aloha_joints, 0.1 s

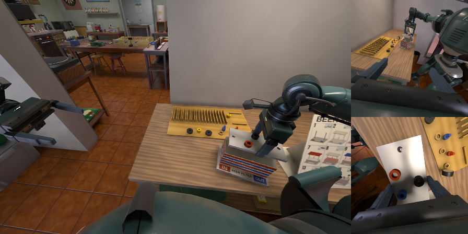R joints 124 94 -118 134 -87 95 -17, 293 -360 156, 0 1 -100, 84 -54 0, 88. L joints 61 67 -56 89 -28 89 -84, 416 246 259, -23 -93 -29, -97 25 -2, 110. Torso joints 419. Base. Camera 111 -18 503, 73 -16 -67, -21 -98 0
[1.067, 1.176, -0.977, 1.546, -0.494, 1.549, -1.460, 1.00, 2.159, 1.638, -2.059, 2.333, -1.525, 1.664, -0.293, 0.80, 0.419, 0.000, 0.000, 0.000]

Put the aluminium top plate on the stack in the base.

[1.067, 1.177, -0.977, 1.546, -0.494, 1.549, -1.461, 1.00, 2.152, 1.646, -2.062, 2.338, -1.542, 1.653, -0.286, 0.72, 0.419, 0.000, 0.000, 0.000]
